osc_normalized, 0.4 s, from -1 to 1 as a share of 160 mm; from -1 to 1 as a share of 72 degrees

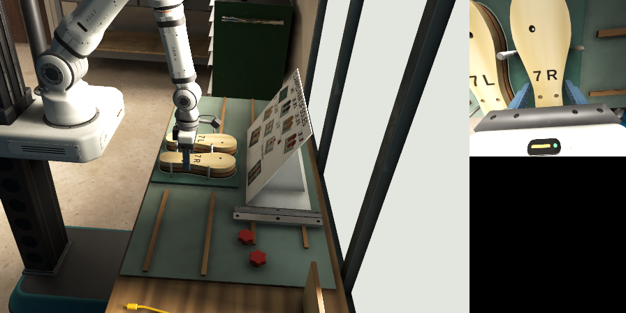R 425 -34 57, 1 0 -100, 1 -100 0, 70. Base. Camera 578 -1077 811, -1 82 -57, 100 5 6

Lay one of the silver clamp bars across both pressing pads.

[0.109, -0.151, 0.280, 0.000, 0.000, 0.000, 0.01, 0.000, 0.000, 0.000]
